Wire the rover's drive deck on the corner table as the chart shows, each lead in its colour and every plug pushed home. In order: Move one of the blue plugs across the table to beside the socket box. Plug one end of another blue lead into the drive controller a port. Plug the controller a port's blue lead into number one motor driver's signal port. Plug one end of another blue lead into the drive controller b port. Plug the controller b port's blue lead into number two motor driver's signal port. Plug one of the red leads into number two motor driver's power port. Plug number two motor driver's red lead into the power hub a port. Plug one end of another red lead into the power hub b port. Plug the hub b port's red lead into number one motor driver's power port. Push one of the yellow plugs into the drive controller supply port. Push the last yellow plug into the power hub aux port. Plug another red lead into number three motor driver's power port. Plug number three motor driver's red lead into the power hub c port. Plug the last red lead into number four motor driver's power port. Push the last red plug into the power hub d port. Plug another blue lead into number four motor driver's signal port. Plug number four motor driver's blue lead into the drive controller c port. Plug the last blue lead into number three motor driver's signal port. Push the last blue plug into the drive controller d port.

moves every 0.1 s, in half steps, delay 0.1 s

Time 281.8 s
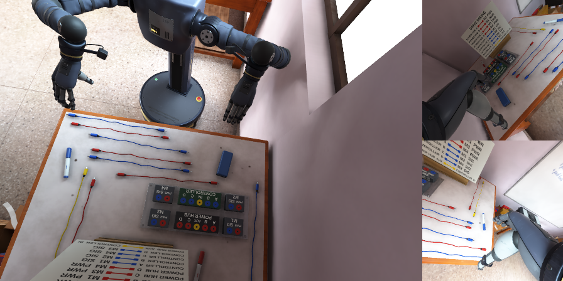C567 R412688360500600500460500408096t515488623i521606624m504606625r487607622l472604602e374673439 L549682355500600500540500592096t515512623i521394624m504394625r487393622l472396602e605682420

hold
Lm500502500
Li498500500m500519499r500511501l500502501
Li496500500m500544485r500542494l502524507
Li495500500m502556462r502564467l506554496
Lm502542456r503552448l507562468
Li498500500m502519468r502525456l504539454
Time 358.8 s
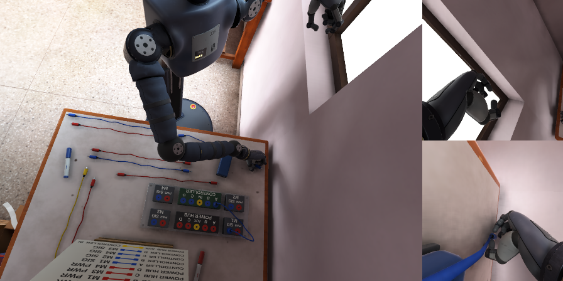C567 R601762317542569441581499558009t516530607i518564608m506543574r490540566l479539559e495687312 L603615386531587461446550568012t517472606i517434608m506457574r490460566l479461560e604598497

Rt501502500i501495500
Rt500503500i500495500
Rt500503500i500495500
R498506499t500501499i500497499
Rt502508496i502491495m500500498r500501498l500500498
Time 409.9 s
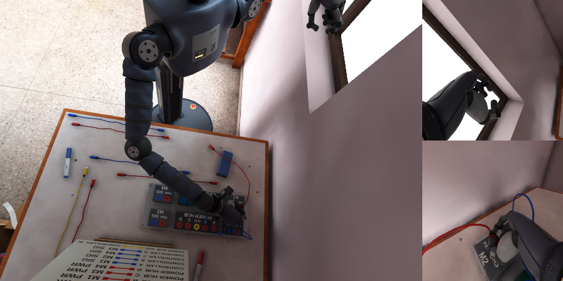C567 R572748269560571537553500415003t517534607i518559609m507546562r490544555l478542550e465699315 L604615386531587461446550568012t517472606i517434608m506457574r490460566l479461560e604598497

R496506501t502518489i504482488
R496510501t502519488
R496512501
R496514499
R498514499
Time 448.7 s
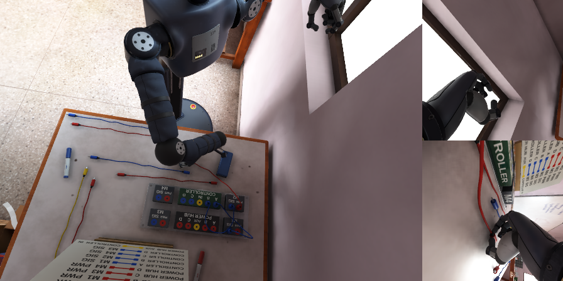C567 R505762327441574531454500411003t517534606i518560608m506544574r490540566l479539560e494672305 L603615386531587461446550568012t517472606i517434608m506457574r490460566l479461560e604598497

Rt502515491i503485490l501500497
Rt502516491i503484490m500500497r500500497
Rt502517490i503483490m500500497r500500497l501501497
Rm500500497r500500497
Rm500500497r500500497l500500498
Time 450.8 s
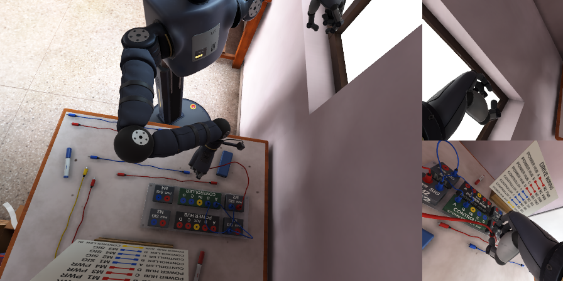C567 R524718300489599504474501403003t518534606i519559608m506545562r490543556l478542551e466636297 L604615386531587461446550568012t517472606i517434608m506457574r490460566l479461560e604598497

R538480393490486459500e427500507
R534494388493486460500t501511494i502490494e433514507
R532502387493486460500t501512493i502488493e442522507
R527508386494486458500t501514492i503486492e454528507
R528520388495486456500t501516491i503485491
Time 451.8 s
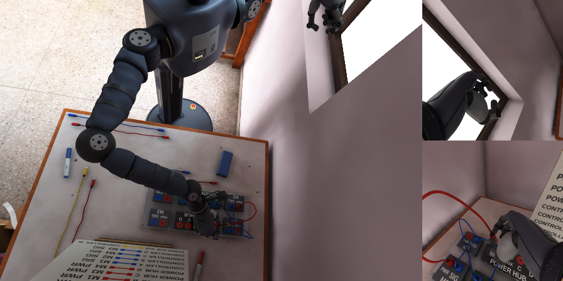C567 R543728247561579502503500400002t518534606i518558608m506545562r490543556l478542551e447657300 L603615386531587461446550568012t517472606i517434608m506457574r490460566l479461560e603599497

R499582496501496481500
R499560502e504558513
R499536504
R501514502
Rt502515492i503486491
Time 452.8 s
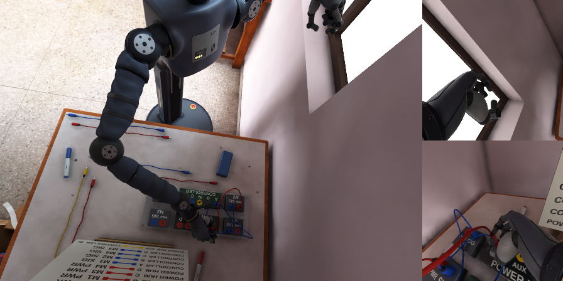C567 R543743246570571504506500400003t518534606i519559608m506546562r490544555l478542550e448670302 L603615386531587461446550568012t517472606i517434608m506457574r490460566l479461560e604598497

R501508504500498494500
R501516504501500489500
R499520502i501490495m500499500r500499500
R498514501t501509496i501491495
R500508500
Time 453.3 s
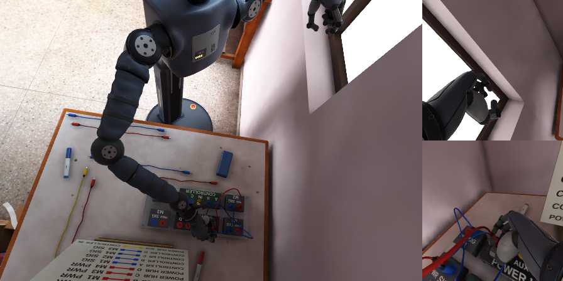C567 R544746246573568505506500400003t518534606i518558608m506545562r490543555l478542550e447675305 L603615386531587461446550568012t517472606i517434608m506457574r490460566l479461560e604598497

R501506502t501510495
Rt501512494i502489494
Rt502513493i503487493
R498504501t502515492i503486491
R498504501t502518490i503483489
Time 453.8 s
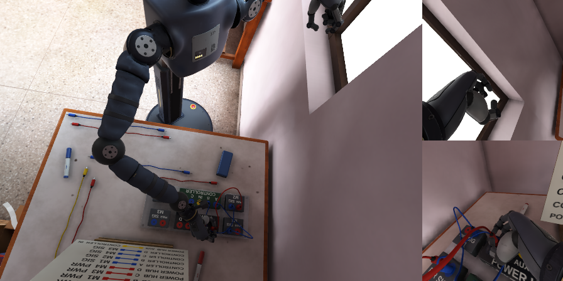C567 R544747247573568505506500400002t518535606i521558608m506545562r490543555l478542550e447676305 L603615386531587461446550568012t517472606i517434608m506457574r490460566l479461560e604598497

R498502499t502513493i499487492
R496508501t502510495i500490494r499501500
R494512502t502512494i502488493
R497514503t502514492i503486491
R498512501t502516491i504484490
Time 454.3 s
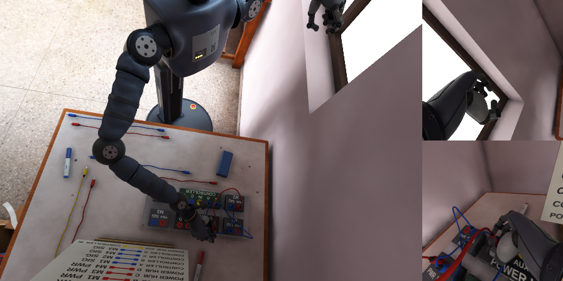C567 R543748246574568504506500400002t518534606i518559608m506545562r489544556l478542550e447677305 L604615386531587461446550568012t517472606i517434608m506457574r490460566l479461560e604598497

R498514501t502517490i504483489
R497514503t501518490i504482488
R495514506
R498514507
R500514506
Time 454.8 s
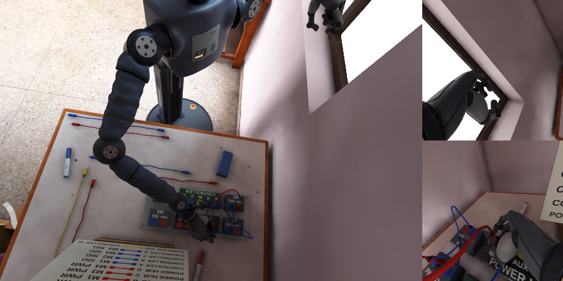C567 R543748246574568504506499400002t520535606i518559608m506545562r489544556l478542551e447678305 L604615386531587461446550568012t517472606i517434608m506457574r490460566l479461560e604598497

R504514505
hold
R499514504
hold
hold
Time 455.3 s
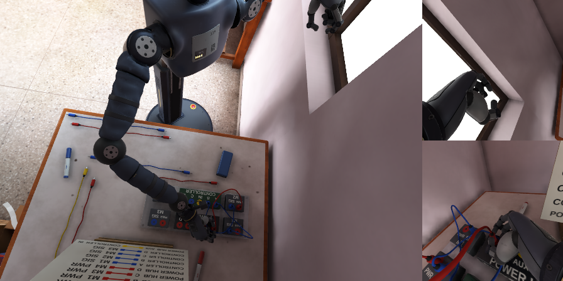C567 R543749246574568504506500400002t519535606i519559608m506545562r489544556l478542551e448678305 L603615386531587461446550568012t517472606i517434608m506457574r490460566l479461560e604598497

hold
R499514504t500509496i502490495
R499518504t501500500i500499500
R499514504t500498500i500501500
R499508502t499497500i499503500
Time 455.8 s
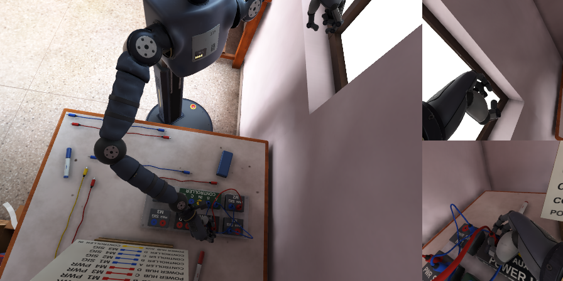C567 R543750246573568504506500400003t520534606i519559608m506545562r489544556l478542550e448679306 L603615386531587461446550568012t517472606i517434608m506457574r490460566l479461560e604598497

R499494502t499496500i499504500
R494478502t499493501i499508500m500499503r500499502l500499502
R481456499t499494501m500499506r500498505l501497504
R464440498t498496500i499504499r500499504l501497504
R451418497m500500506r500498506l501498506
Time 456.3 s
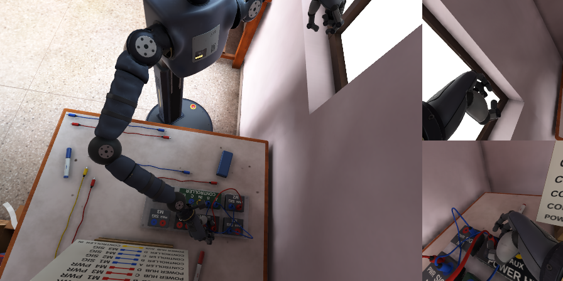C567 R539742246573568504506500400015t518526607i518568608m506544567r490542560l478540554e442671305 L604615386531587461446550568012t517472606i517434608m506457574r490460566l479461560e604598497

R449402496498496501500m500500506r500500504e446406499
R473402502492486507500m500500505
R505412511485474513500m500500503r500500502l500500502
R527416521478466519500
R534416525473464520500m500500501
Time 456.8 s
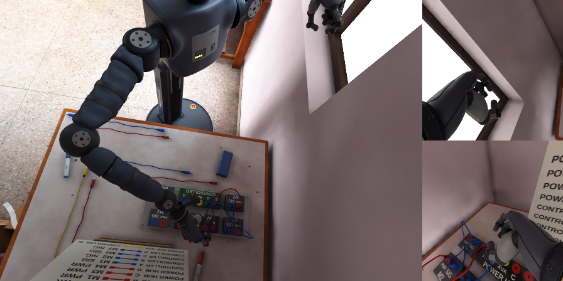C567 R535718248566574508522491403015t517526606i517568608m506544573r490541565l478539559e436648303 L603615386531587461446550568012t517472606i517434608m506457574r490460566l479461560e603598497

R541426534470464517500r500499501
R550444544469464515500
R557464554468464513500r500499501
R560478562468466511500
R550488573469468507500
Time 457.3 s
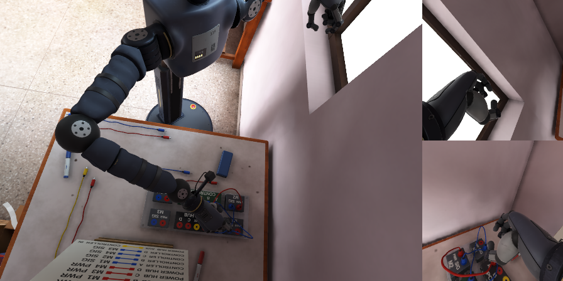C567 R548705261553585504554470421015t517526606i517568608m506544574r490540566l478539559e441638302 L603615386531587461446550568012t517472606i517434608m506457574r490460566l479461560e604598497

R537494583471468506500e502506499
R510498593471466508500
R488496601474466510500
R469498607474466510500e447506519
R459502610476466511500e440516524
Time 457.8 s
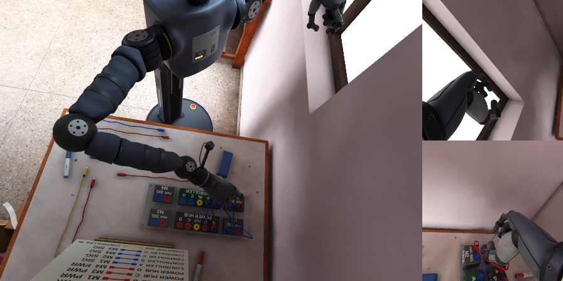C567 R549704286546589496577458452015t517526606i517568608m506544574r490540566l478539559e435639304 L604615386531587461446550568012t517472606i517434608m506457574r490460566l479461560e603598497

R456510607476466511500e439526526
R457522602476464509500e450534527
R462540590475464507500e461538522
R467558578474466505500e473540516 Le498502501
R470574569474466503500e485542513
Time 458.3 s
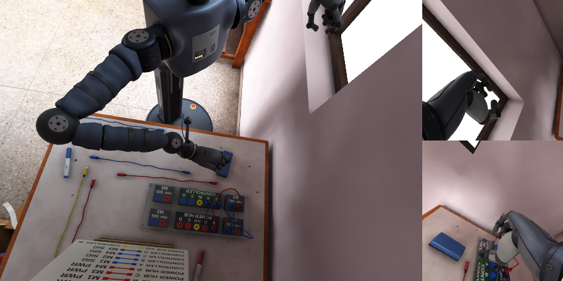C567 R538712311541590488590457488015t517526606i517568608m506544574r490540566l478539559e423647310 L603615386531587461446550568012t517472606i517434608m506457574r490460566l479461560e603599497

R468586563473466501500
R461586559473466500500
R454576557475466499500
R445562554475468499500
R437550554473470502500
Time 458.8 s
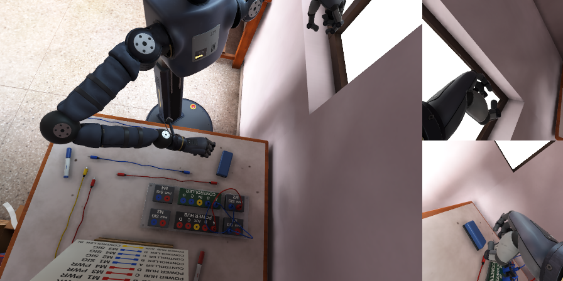C567 R527732326546586479587459526015t517526606i517568608m506544574r490540566l478539559e417659316 L604615386531587461446550568012t517472606i517434608m506457574r490460566l479461560e603598497

R428544552472470504500
R421538552471468506500
R418536549467468508500
R418534547465468508500
R418536547466466506500
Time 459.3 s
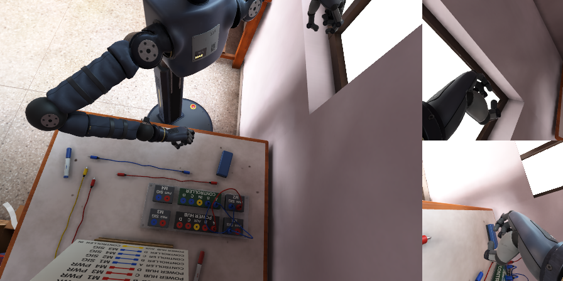C567 R506742339549581468577477559015t517526606i517568608m506544574r490540566l478539559e408655324 L603615386531587461446550568012t517472606i517434608m506457574r490460566l479461560e604598497

R420536546466466504500
R427532542467468501500
R436526537470470498500
R450522529479476498500
R464516521485484498500
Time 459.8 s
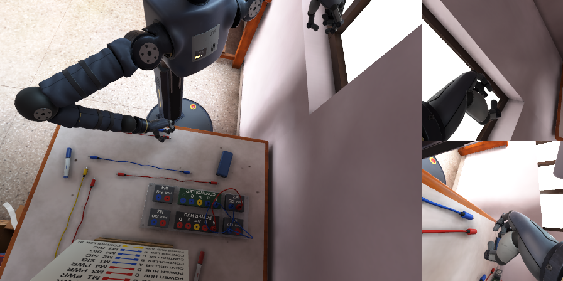C567 R488750349559571462558497582015t517526606i517568608m506544574r490540566l478539559e404650328 L603615386531587461446550568012t517472606i517434608m506457574r490460566l479461560e603598497

R481510512492492500500
R493504504
hold
hold
R503516497500492500500
R505534494500484500500
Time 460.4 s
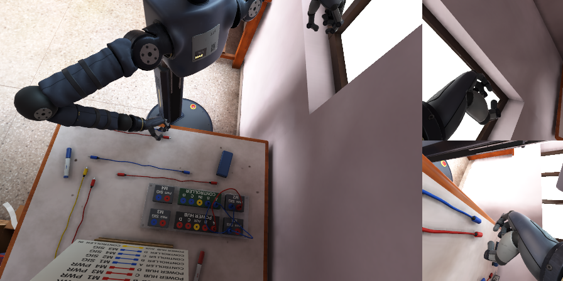C567 R486751351560570461554500584015t517526606i517568608m506544574r490540566l478539559e405651327 L603615386531587461446550568012t517472606i517434608m506457574r490460566l479461560e603598497

R505540494500486500500
R503536497500492500500
R500528500
R498520501
R500514500
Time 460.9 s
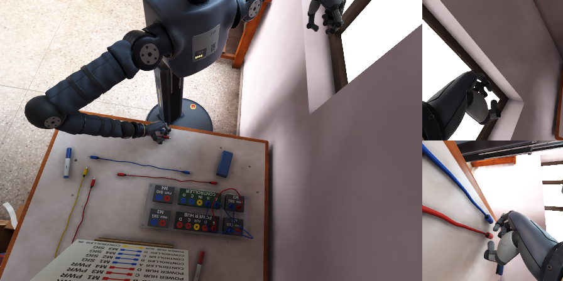C567 R487760350564570467547500588015t517526606i517568608m506544574r490540566l478539559e408658325 L603615386531587461446550568012t517472606i517434608m506457574r490460566l479461560e603598497

R500510500
R500506500
R500502500
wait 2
R500502500t501504501i501495501
R500504500
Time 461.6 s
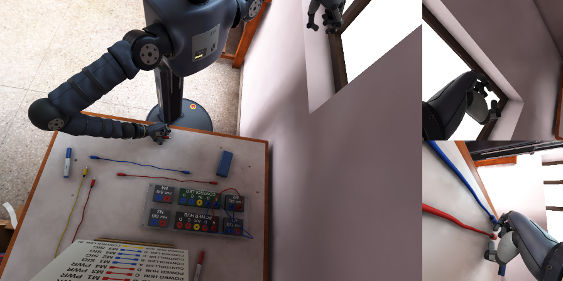C567 R487762350564570467547500588015t517526606i517568607m506544574r490540566l478539559e408660324 L603615386531587461446550568012t517472606i517434608m506457574r490460566l479461560e603598497

hold
Rt501503500i501495500
Ri501494500
hold
Rt500503500i500495500
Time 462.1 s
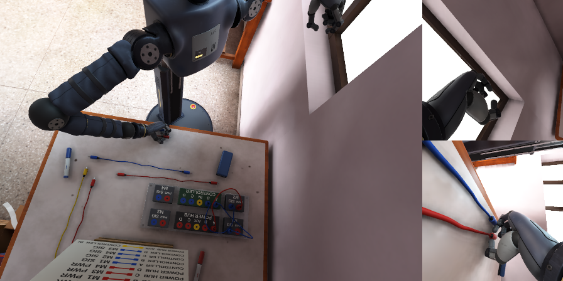C567 R487761350564570467547499588007t517531606i518562608m506544574r490540566l478539559e408660324 L604615386531587461446550568012t517472606i517434608m506457574r490460566l479461560e603598497

Ri500495500
Rt500503500i500495500
Rt501501499i501497498
Rt501508496i502490495m500500498r500501498l501501498
Rt502514492i503485490m500500497r500500497
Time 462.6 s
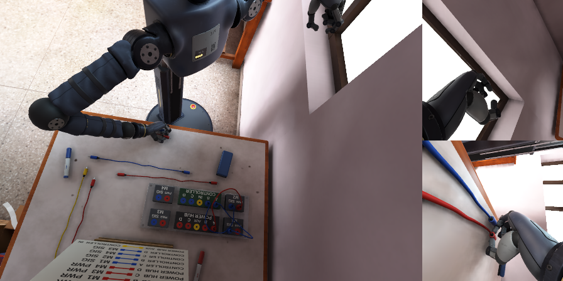C567 R487761351564570467547499588004t517533606i518560608m506544574r490540566l478539559e408660324 L604615386531587461446550568012t517472606i517434608m506457574r490460566l479461560e603598497

Rt502516491i503483490m500500497l501501497
Rt502516492i503482490m500500497r500500497
R493504498m500500497r500500497l500500498
R495492497m500500497l500500498
R501478496500502500500t502516491m500500497r500500497l500500498
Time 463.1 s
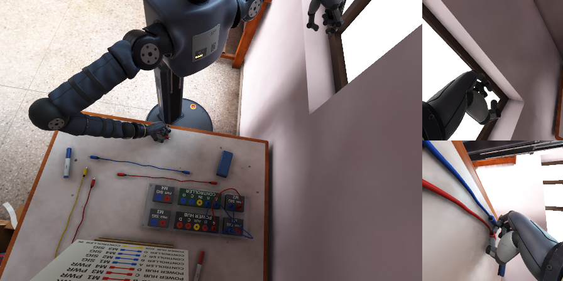C567 R487761350564570467547499588002t518535606i518559608m506544569r490540561l479540556e408659325 L604615386531587461446550568012t517472606i517434608m506457574r490460566l479461560e603598497

R515462496503506497500t501515491i503484489m500500497l500501498
R529454494508510493500t501510494i503488492m500500497r500501497l500501498
R553448489517520487500t500506496i501492495m500500497r500501497l500501498
R576444482524528481500m500500497l500501498
R586444479526532476500i498492495m500501498r500501498l500501498
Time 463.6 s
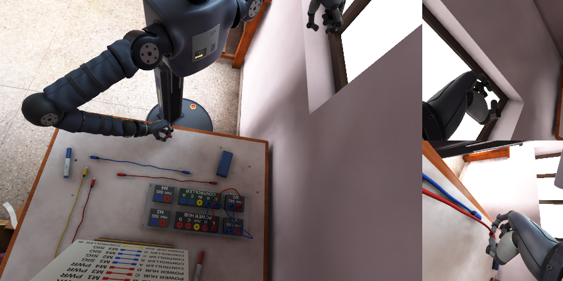C567 R495750348564569466556488582002t518534605i520558608m506544564r490541557l478541552e407656325 L603615386531587461446550568012t517472606i517434608m506457574r490460566l479461560e603598497

R588444479524532476500
R592442480524534476500t501508496i502490494r500502499
R598440480523534479500t501510495i502488493
R602442479522532483500t502512494i503487492e539548476
R605444476523530487500t501514492i503485490e550550471
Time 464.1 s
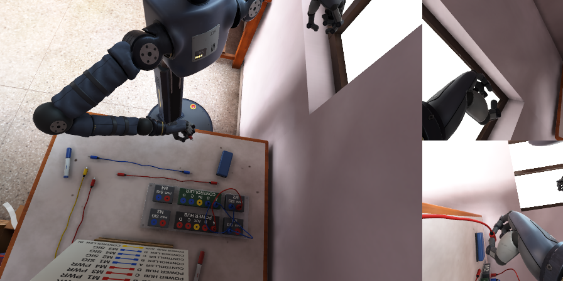C567 R520735342567564461572459556003t518534606i518559608m506545563r490543556l478542551e414666321 L603615386531587461446550568012t517472606i517434608m506457574r490460566l479461560e603598497

R609444474523528493500t502516491i504484489e561550466
R609446474524524495500i503483489e574546462
R609448473522522498500t502518490i503482488
R609448468523522500500
R610452462524522503500
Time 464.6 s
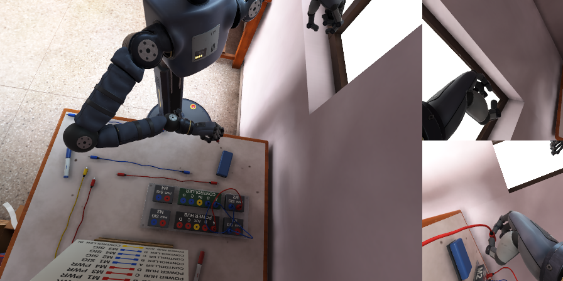C567 R549721335561569461579446528002t518534606i519558608m506545563r490543556l478542551e434677310 L603615386531587461446550568012t517472606i517434608m506457574r490460566l479461560e603598497

R606458455524520505500
R595466445528520509500e597478461
R580472437531520512500e584462467
R551480433531520514500e553458476
R520486434531520514500e522456483
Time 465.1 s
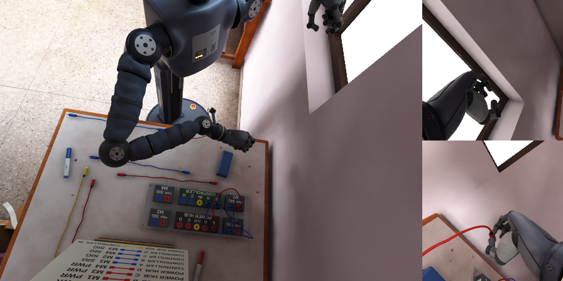C567 R573712321548582470586449498003t518534606i518558608m506545563r490543556l478542551e457671301 L604615386531587461446550568012t517472606i517434608m506457574r490460566l479461560e603598497

R483494436531522514500e489458491
R454498436531524514500t501517491i504483489e462458497
R432504439532526511500t500512494i502487492m500501499e438462503
R420506440534526509500t500508496i502490495
R416508439535526506500
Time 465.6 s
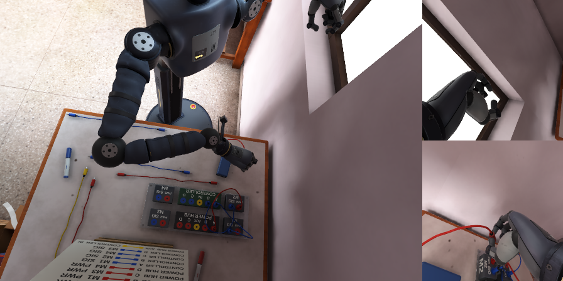C567 R563712305533593488587465467002t518535606i524557608m506545562r490543556l478542551e446661301 L604615386531587461446550568012t517472606i517434608m506457574r490460566l479461560e603598497

R415510437537528504500
R416514433536530502500
R417516428535532498500m500500501
R418518426534534494500
R424522424533536491500e451486527
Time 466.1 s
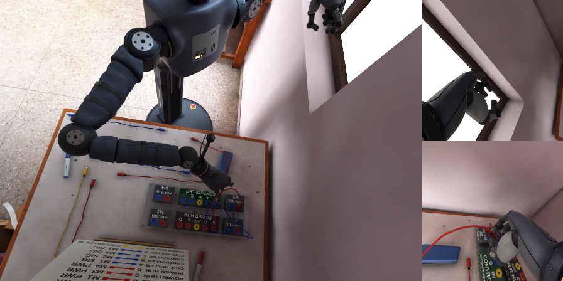C567 R541715288532594510574482435003t517534607i518558609m506546562r490543556l478542551e428656308 L604615386531587461446550568012t517472606i517434608m506457574r490460566l479461560e603598497

R435524421532536487500e470486517
R446528416531538485500e486494508
R469536409528540481500e502512499
R491544405523542479500
R512554405518544476500t502510495i502490493
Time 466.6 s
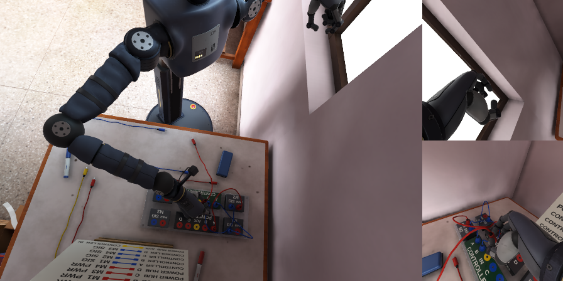C567 R528723266551583521545495411003t517534607i518558609m506546563r490543556l478542551e426657309 L603615386531587461446550568012t517472606i517434608m506457574r490460566l479461560e603598497

R526562411514544477500t502512494i502488492
R531570435510538483500t502513493i503487491
R528572459505530488500t502515492i504485490
R515560479502518493500t502517491i504484489
R507544494t502519489i504482487
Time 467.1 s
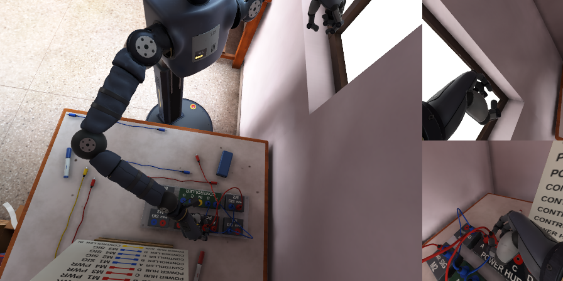C567 R535739248569572510513501401003t518533607i518558608m506546563r490543556l478542551e437675308 L604615386531587461446550568012t517472606i517434608m506457574r490460566l479461560e603598497

R502522499t502517490i504484489
R502508501498502501500t501513493i503488492m500500499
Rt500509496i502491495
hold
hold
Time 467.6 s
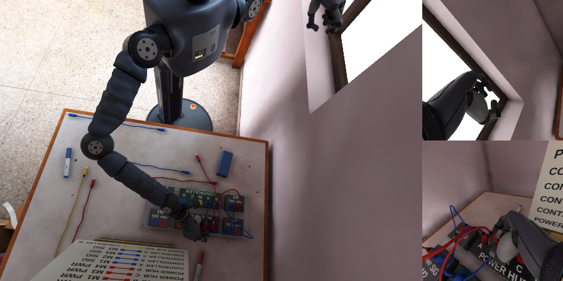C567 R535744247569572508511500401003t518534607i518558608m506546562r490543556l478542551e438678309 L603615386531587461446550568012t517472606i517434608m506457574r490460566l479461560e603598497

hold
hold
hold
R498510501502500493500
R496522501502500487500
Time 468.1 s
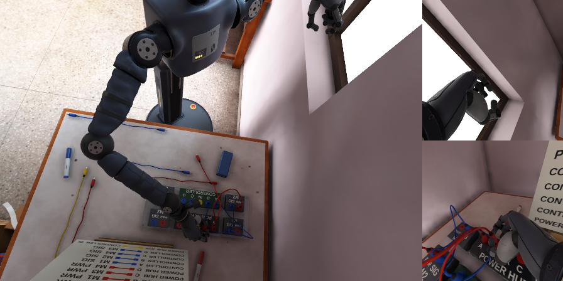C567 R535744247570571508511500401003t518534607i519558609m506546562r490543556l478542551e438679309 L603615386531587461446550568012t517472606i517434608m506457574r490460566l479461560e603598497

R496524501
R500518500
hold
hold
Ri501490494m500500501
